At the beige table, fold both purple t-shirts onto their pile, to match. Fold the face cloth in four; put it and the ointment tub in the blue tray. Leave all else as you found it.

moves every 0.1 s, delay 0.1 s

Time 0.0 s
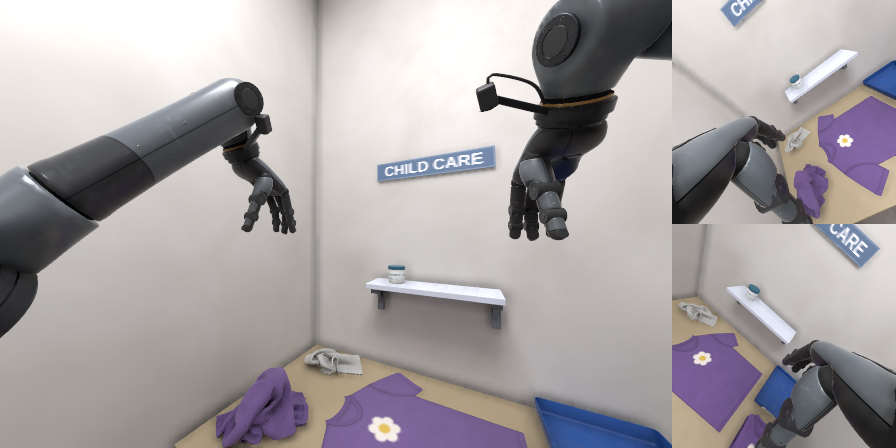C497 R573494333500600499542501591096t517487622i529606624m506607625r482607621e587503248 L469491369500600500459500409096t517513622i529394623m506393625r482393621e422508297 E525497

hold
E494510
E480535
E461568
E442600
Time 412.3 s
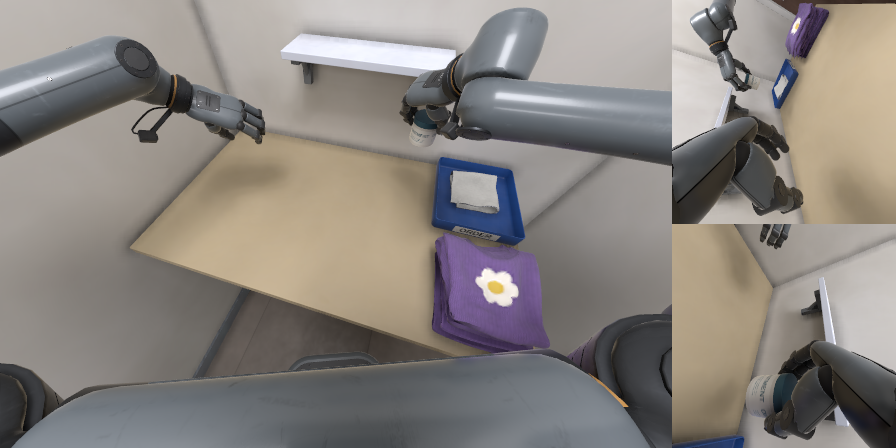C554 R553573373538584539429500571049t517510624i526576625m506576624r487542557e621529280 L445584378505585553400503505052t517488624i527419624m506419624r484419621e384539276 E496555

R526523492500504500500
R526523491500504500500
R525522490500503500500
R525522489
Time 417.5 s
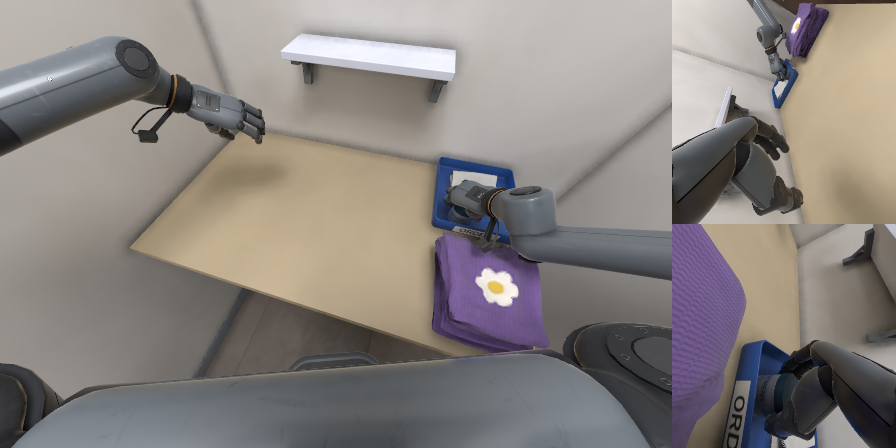C554 R590623354543584534438500579050t516510623i526576625m506576624r486543556e627531260 L445584378505585553400503505052t517488624i527419624m506419624r484419621e384539276 E496555

Rt500499500i500502500m500502500
Rt500499500i500502500m500502500
Rt500497500i500504500m500504500
Rt500492500i501511500m500511500r500499504
Ri501512500m500511500r500498506
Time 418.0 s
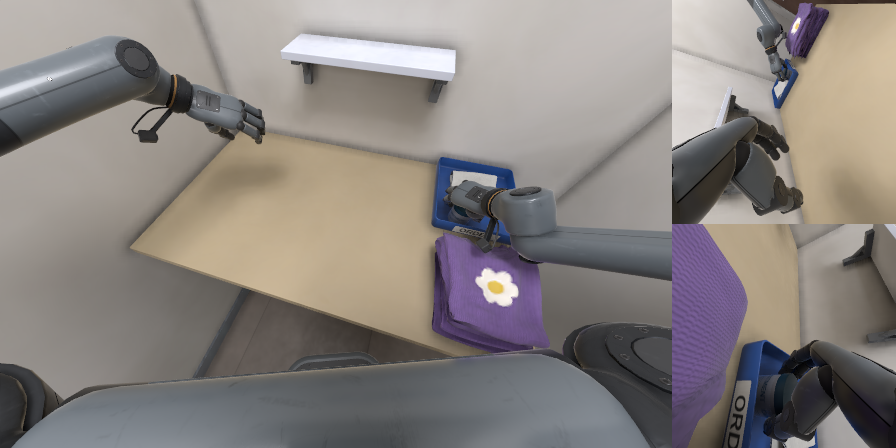C554 R590623354543584534438500579059t516506624i527581625m506581625r487542557e627531260 L445584378505585553400503505052t517488624i527419624m506419624r484419621e384539276 E496555

Rt501497500i501508500m500508500r500498506
Rr500500505
hold
Rt500501500r500500502
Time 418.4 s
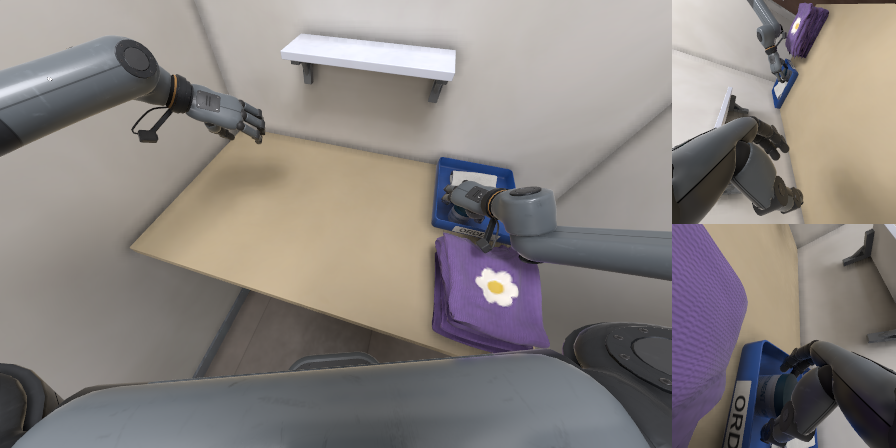C554 R590623354543584534438500579073t517501624i528591625m506591625r487540565e627531260 L445584378505585553400503505052t517488624i527419624m506419624r484419621e384539276 E496555

hold
Rr500500501
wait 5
R500495500
R499490499499500500500
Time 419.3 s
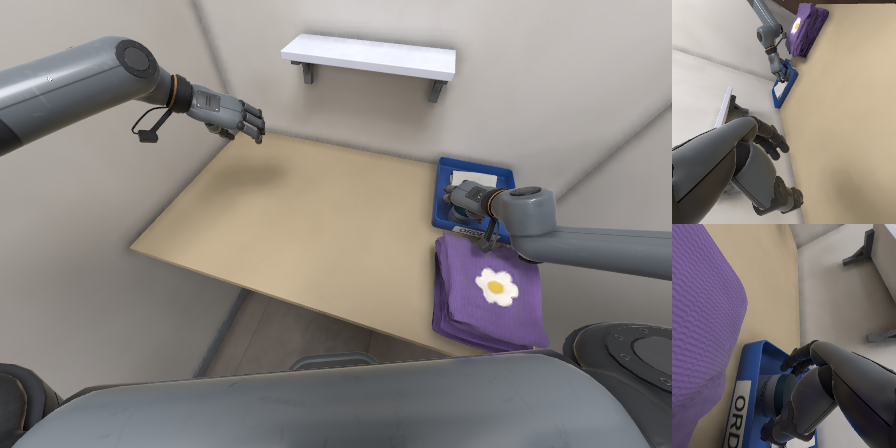C554 R590622354543584534438500579073t517502624i528591625m506591625r487540567e627531259 L445584378505585553400503505052t517488624i527419624m506419624r484419621e384539276 E496555

R499484499
R499479499500499500500
R498474500499499500500
R497472500498500501500
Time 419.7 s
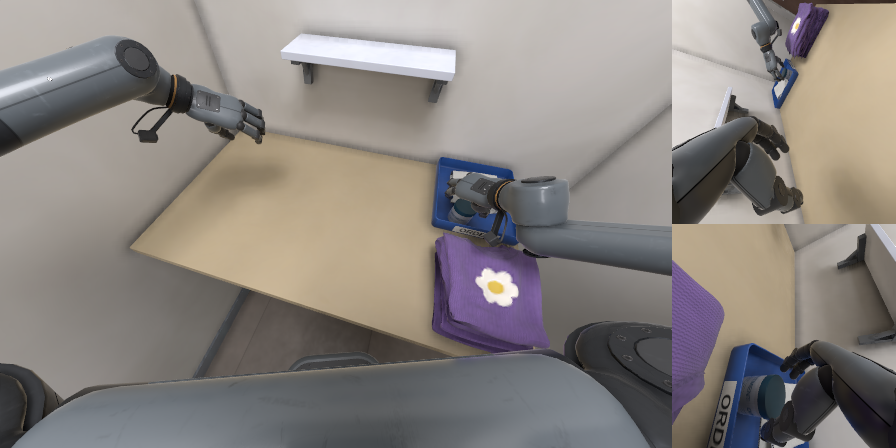C554 R589615354543584534438500578073t517502624i528591625m506591625r487540567e627528256 L445584378505585553400503505052t517488624i527419624m506419624r484419621e384539276 E496555

R494471501497501503500
R492470503497501504500
R489472504497501505500
R487476503496502505500
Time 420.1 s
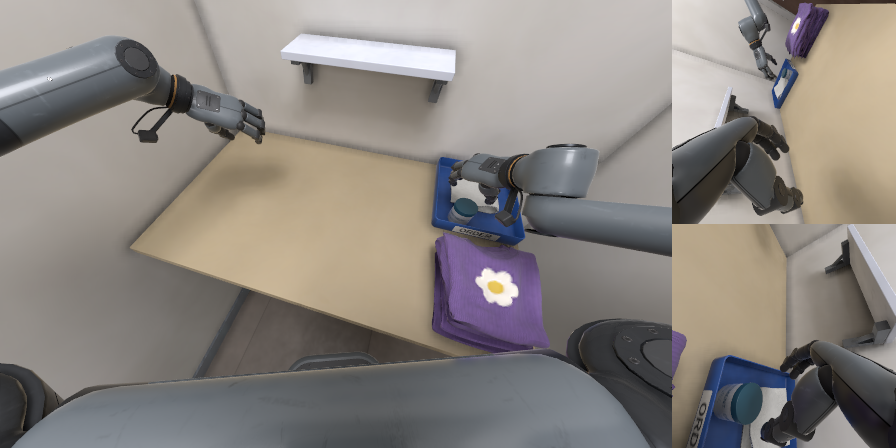C554 R586602355539587530438500579073t517502624i528591625m506591625r487540567e625524252 L445584378505585553400503505052t517488624i527419624m506419624r484419621e384539276 E496555

R485477504496502505500
R482479505496502506500
R479480506495502506500
R477481507495502506500
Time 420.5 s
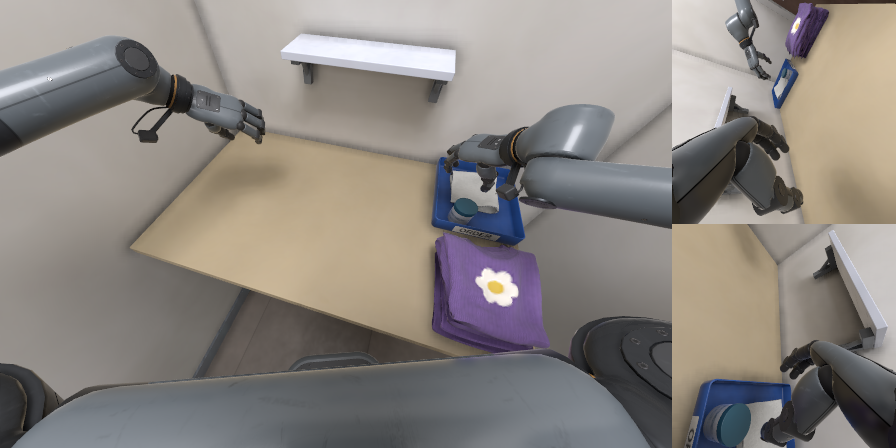C554 R579593356532592523441500581073t517502624i528591625m506591625r487540567e625523253 L445584378505585553400503505052t517488624i527419624m506419624r484419621e384539276 E496555

R476482508496502506500
R475482508496502506500
R474483507496502506500
R474484507496502506500
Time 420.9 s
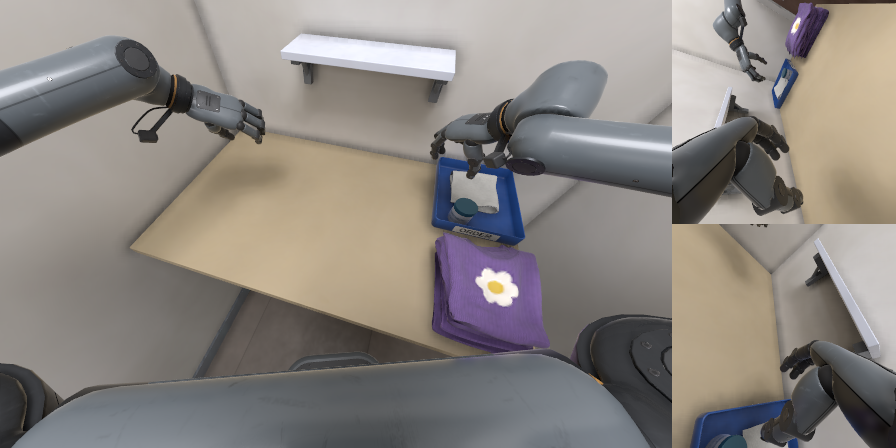C554 R566585360523596515443500582073t517502624i528591625m506591625r487540567e625526263 L445584378505585553400503505052t517488624i527419624m506419624r484419621e384538276 E496555

R475486507496501506500
R475487506496501506500
R475487505497501506500
R474487505497501505500
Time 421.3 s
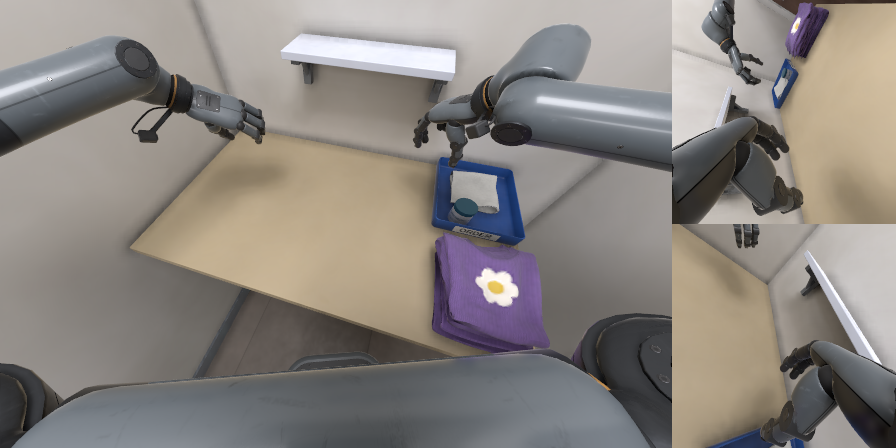C555 R555579362514599509445500583073t517502624i528591625m506591625r487540567e624529272 L445584378505585553400503505052t517488624i527419624m506419624r484419621e384538276 E496555

R474488504497501505500e493501521
R473489504497501505500
R472489504497501505500
R472491503497501505500
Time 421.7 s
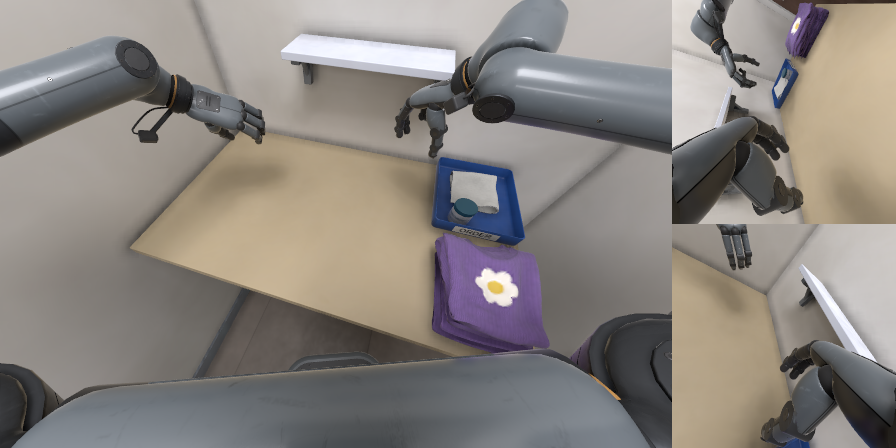C554 R543574364507600504446501584073t517502624i528591625m506591625r487540567e621530281 L445584378505585553400503505052t517488624i527419624m506419624r484419621e384539276 E496555

R475492502497501505500
R479494502498501504500
R483495501499501504500
R488497501499500503500
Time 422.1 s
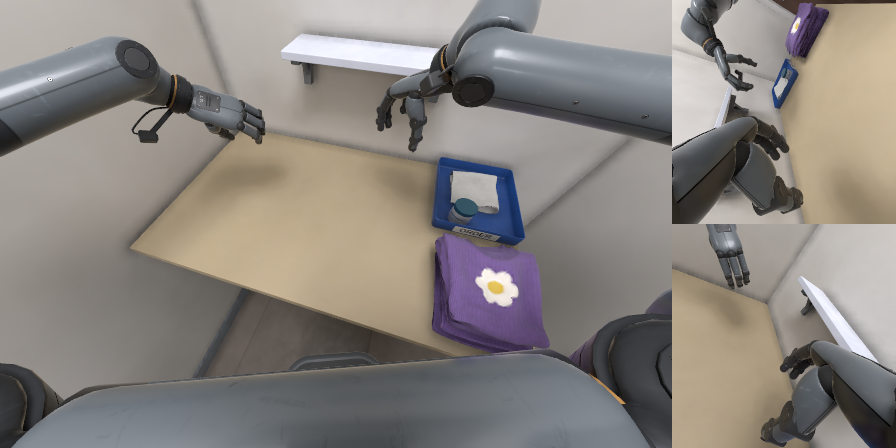C554 R534572364502600501447500585073t517502624i528591625m506591625r487540567e618531287 L445584378505585553400503505052t517488624i527419624m506419624r484419621e384539276 E496555

R494498500499500501500
hold
hold
R501500500
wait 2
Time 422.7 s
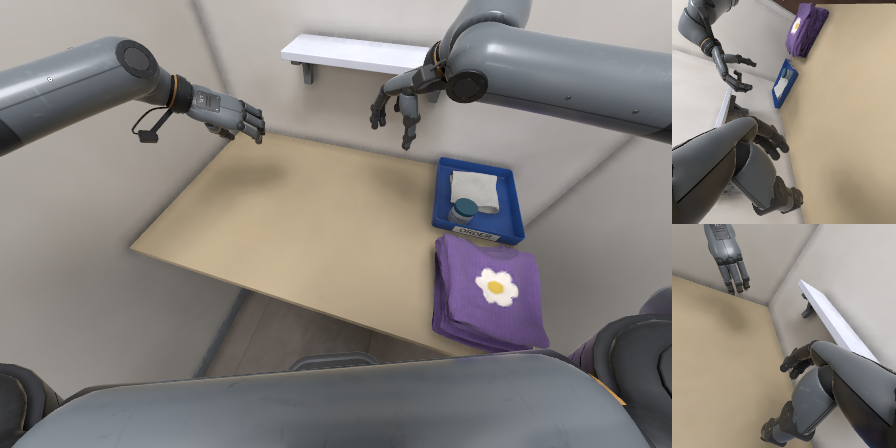C554 R532571364500600499448501585073t517502624i528591625m506591625r487540567e617531289 L445584378505585553400503505052t517488624i527419624m506419624r484419621e384539276 E496555

R499499499t500495500i501506500m500506500 L501499498t500505500i500495500m500495500r500495500
R497498498t500489500i501511500m500511500 L502497497500499500500t500510500i501490501m500489500r499489500
R495497497500499500500t500486499i501510500m500514500 L502494495t500515500i501485500m500485500r499485500
R493496496i501507499 L503493492500499500500t500517499i501485500m500483500r499486499
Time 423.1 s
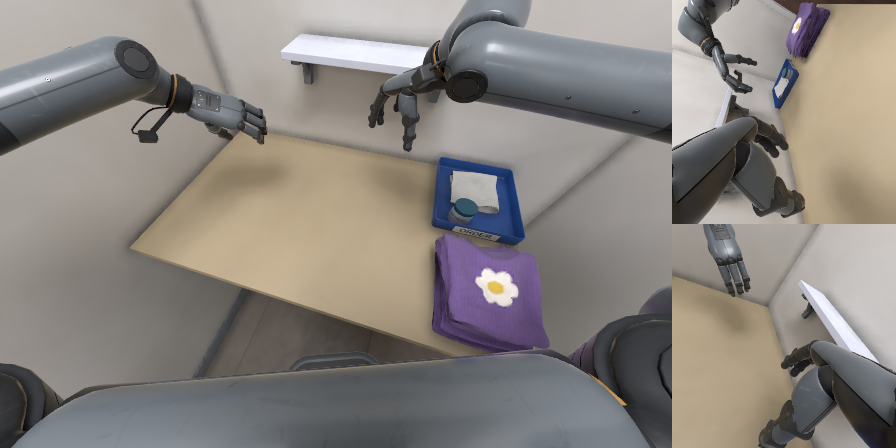C554 R531570364500600499447501585095t517491623i529602625m506602625r487540567e616531289 L446583377505585553400503504072t517497624i528408625m506409625r483409622e384538275 E496555

R492495496500499500500i500504499 L504492491500498500500t500516498i501486499m500484500r499488500
R491494495500498500500 L505491490500498500500m500490500r499492500
R491494495 L504491489500498500500i500496499r499493500
R491495495500499500500 L504490490500497500500
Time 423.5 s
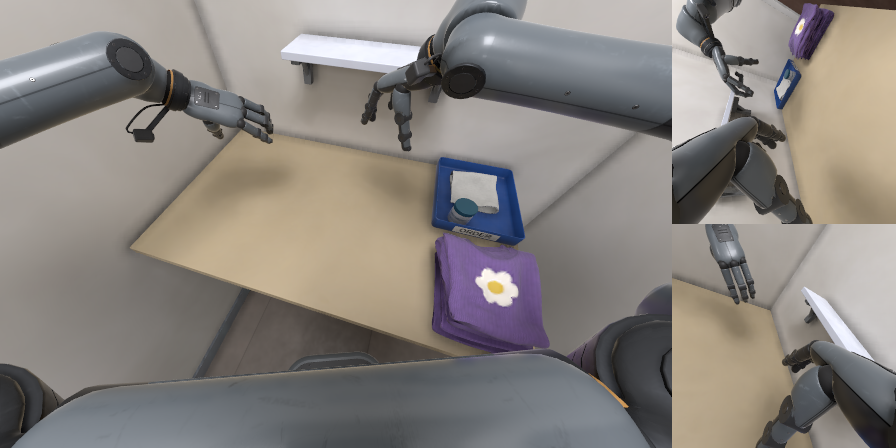C554 R527568362500600499445501584096t517487622i529605624m506607625r487540567e615531291 L447579373503585553400503501096t517513622i529394624m506393625r482395621e382535271 E496555

R491495495501499500500 L505490490
R491494495501498500500 L506491489500498500500
R491494495 L505491489500498500500
R491494495500498500500 L504491490500498500500
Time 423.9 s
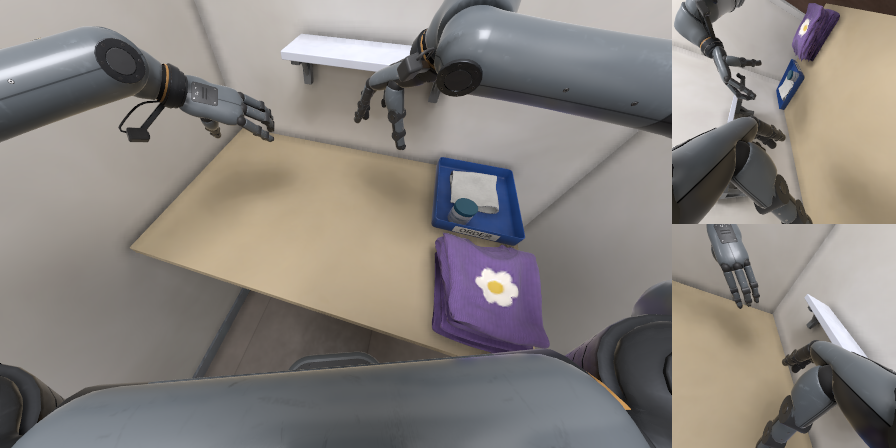C554 R523566360500600500444500583096t517487622i529605624m506607625r487540567e614530293 L449575369501585553400503497096t517513622i529394623m506393625r482393621e381533268 E496555

R491495495 L504491491500498500500
R493496496e497496502 L504493492500498500500
R495497497500499501500 L503495494
R496497498 L502496496
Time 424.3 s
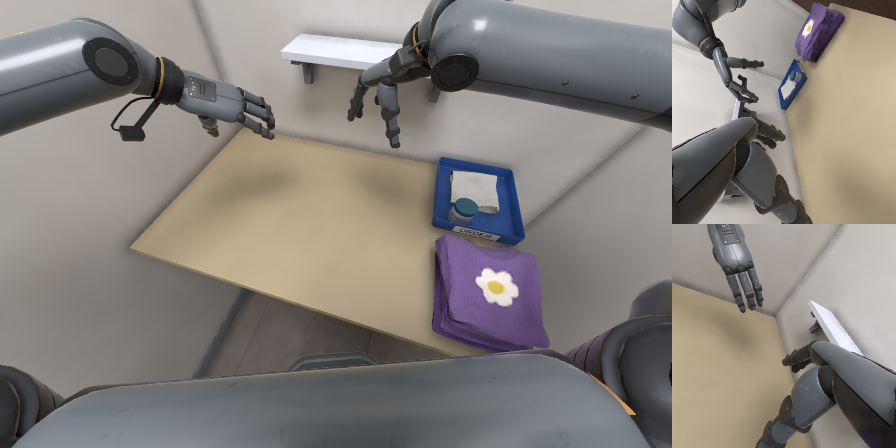C554 R520564358500600500442500582096t517487622i529605624m506607625r487540567e613529294 L451571365500585553400503495096t517513622i529394623m506393625r482393621e381531266 E496555

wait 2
L500500500
hold
L500500500500499500500
hold
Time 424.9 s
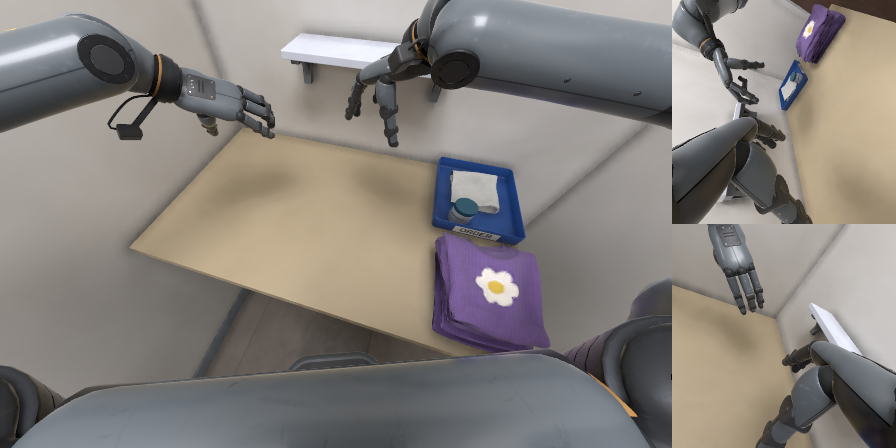C554 R520563358500600500442500581096t517487622i529605624m506607625r487540567e613529294 L451571365500585553400503495096t517513622i529394623m506393625r482393621e381531265 E496555

hold
hold
hold
hold
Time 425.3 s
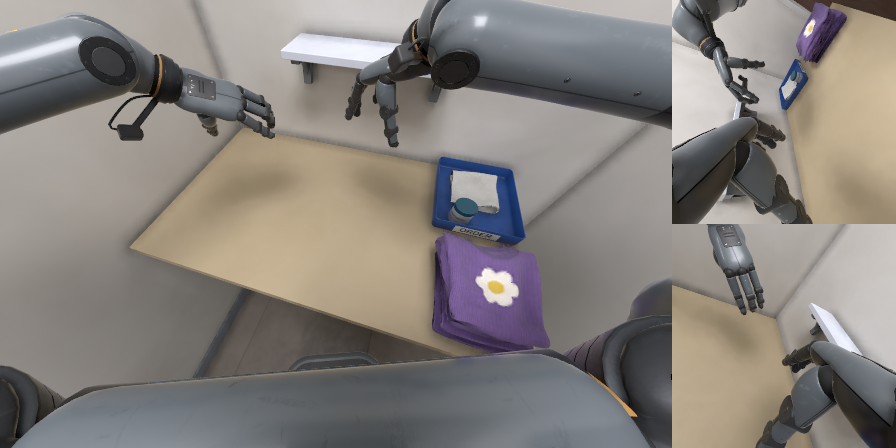C554 R520563358500600500442500582096t517487622i529605624m506607625r487540567e613529294 L451571365499585553400503494096t517513622i529394623m506393625r482393621e381531265 E496555

hold
hold
hold
hold
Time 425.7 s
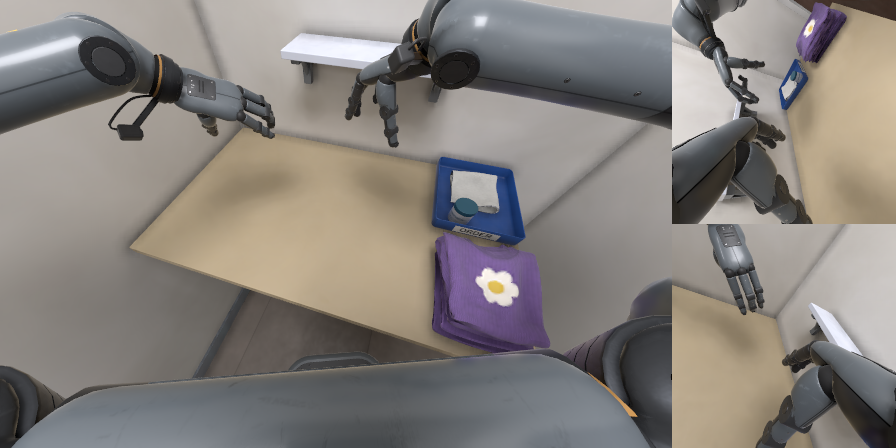C554 R520563358500600500442500582096t517487622i529605624m506607625r487540567e613529294 L451571365499585553400503494096t517513622i529394623m506393625r482393621e381531265 E496555

done
